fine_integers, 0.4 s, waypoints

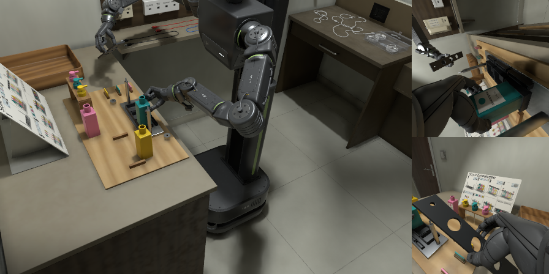R 463 -320 990, -10 57 -82, 98 18 0, 37, tips 13 12 104, 21 61 105, 6 61 105, -9 36 47, -18 35 43. L 453 34 907, 87 0 -49, 0 100 0, 44, tips 7 -10 104, 21 -66 105, 6 -67 105, -9 -36 47, -18 -35 42. Base. Camera 818 1045 1698, -41 -63 -66, -86 51 4
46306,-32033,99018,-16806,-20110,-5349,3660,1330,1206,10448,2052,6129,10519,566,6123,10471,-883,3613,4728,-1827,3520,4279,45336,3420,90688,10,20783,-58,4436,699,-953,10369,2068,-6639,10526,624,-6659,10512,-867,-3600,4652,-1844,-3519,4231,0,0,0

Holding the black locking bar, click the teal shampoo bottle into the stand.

46347,-32019,99003,-16807,-20107,-5340,2171,1489,3698,9853,1945,5132,10313,474,5011,10134,-901,3637,4722,-1796,3521,4275,45389,3493,92054,-3,20793,-72,5672,1086,-450,10469,1969,-7391,10526,528,-7388,10512,-867,-3500,4952,-1844,-3419,4531,-12,20,1
